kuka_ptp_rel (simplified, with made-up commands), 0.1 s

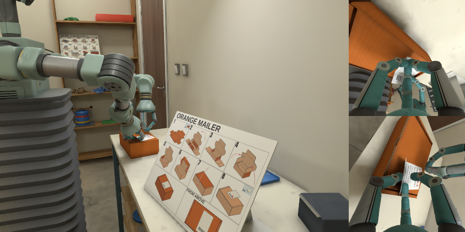R joints 87 25 -125 112 20 -27 132, 471 39 98, 30 68 -67, 88 7 46, 20, tips 0 -18 146, 15 9 146, -18 5 146. L joints 84 31 -103 85 -103 77 22, 529 117 102, -8 -25 -97, 99 -14 -5, 0, tips 0 10 143, 6 0 142, -5 0 143. Torso joints 448. Base. Camera 355 -1090 451, 25 94 -23, 96 -27 -2

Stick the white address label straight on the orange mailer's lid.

R: PTP_REL {A1 -0.05, A2 0.01, A3 -0.10, A4 -0.02, A5 -0.16, A6 0.24, A7 -0.18}
R: GRIP(16.7)
R: SET_thumb({thumb_x 0.0, thumb_y 0.9, thumb_z 0.3})
R: SET_middle({middle_x 1.3, middle_y 1.7, middle_z 0.2})
L: PTP_REL {A1 0.03, A2 0.02, A3 0.00, A4 0.13, A5 -0.03, A6 0.00, A7 0.11}
L: GRIP(1.1)
L: SET_thumb({thumb_x 0.0, thumb_y 3.7, thumb_z 1.6})
L: SET_index({index_x 4.7, index_y -2.5, index_z 3.1})
L: SET_middle({middle_x -4.8, middle_y -2.4, middle_z 3.1})
